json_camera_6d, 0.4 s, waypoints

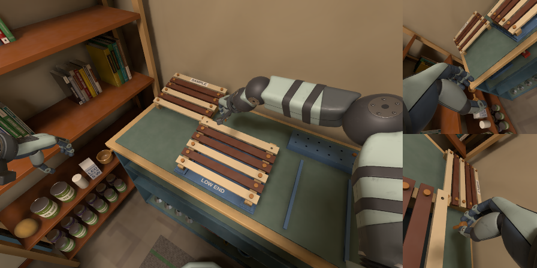R 95 -75 709, 12 52 85, -40 -76 52, 7, tips 12 28 105, 20 47 106, 5 48 105, -8 36 47. L -379 73 485, 1 65 76, -34 71 -61, 45, tips 13 -11 104, 18 -68 105, 3 -68 106, -11 -68 102. Base. Head 0 49. Camera 671, 0 -66 -75
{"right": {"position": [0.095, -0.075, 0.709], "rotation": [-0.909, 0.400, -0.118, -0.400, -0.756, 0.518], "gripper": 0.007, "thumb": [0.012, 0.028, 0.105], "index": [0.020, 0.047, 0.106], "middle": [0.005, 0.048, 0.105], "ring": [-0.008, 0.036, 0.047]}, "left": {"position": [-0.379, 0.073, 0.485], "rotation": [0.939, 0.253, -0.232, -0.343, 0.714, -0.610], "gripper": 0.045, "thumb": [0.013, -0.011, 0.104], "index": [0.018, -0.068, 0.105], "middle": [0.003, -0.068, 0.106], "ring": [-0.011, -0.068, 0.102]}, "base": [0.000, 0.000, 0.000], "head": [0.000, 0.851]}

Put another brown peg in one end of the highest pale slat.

{"right": {"position": [0.021, -0.082, 0.721], "rotation": [-0.855, 0.494, -0.157, -0.504, -0.719, 0.478], "gripper": 0.000, "thumb": [0.014, 0.041, 0.100], "index": [0.018, 0.039, 0.103], "middle": [0.005, 0.041, 0.102], "ring": [-0.008, 0.036, 0.047]}, "left": {"position": [-0.379, 0.073, 0.485], "rotation": [0.939, 0.253, -0.232, -0.343, 0.714, -0.610], "gripper": 0.045, "thumb": [0.013, -0.010, 0.104], "index": [0.018, -0.068, 0.105], "middle": [0.003, -0.068, 0.106], "ring": [-0.011, -0.068, 0.102]}, "base": [0.000, 0.000, 0.000], "head": [-0.002, 0.849]}
